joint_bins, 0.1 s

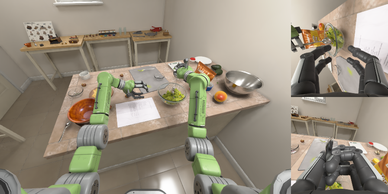R joints 8 18 36 77 41 -65 79, 785 -213 262, 96 20 -21, 24 -96 17, 0, tips 21 26 116, 18 -11 78, -18 -16 83, -18 16 115. L joints 2 21 57 31 93 -112 -32, 659 10 149, 18 -83 -53, -11 52 -85, 42, tips 19 29 147, 18 -29 147, -18 -29 147, -18 29 147. Torso joints 703. Base. Head 0 45. Camera 117 -1 643, 71 0 -71, 0 -100 0

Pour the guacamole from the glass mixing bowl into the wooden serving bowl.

125 127 134 129 134 117 138 0 128 128 128 128 128 128 128 128 128 128 128 128 128 128 128 128 128 128 128 84 128 128 128 128 128 128 128 128 128 128 128 128 128 128 128 128 128 128
